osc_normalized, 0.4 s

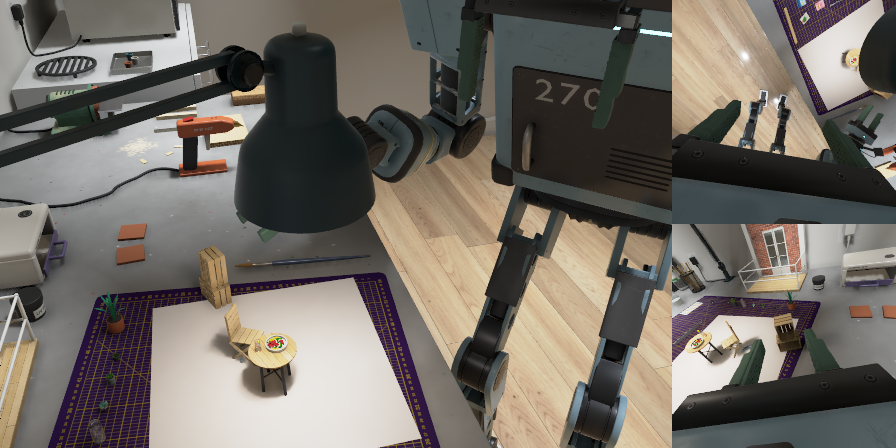R 382 -408 107, 87 -35 -35, -37 -93 0, 54. L 431 -30 396, 0 0 -100, 0 -100 0, 110. Camera 955 86 593, -71 -44 -55, -52 85 -1

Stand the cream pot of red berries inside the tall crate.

done
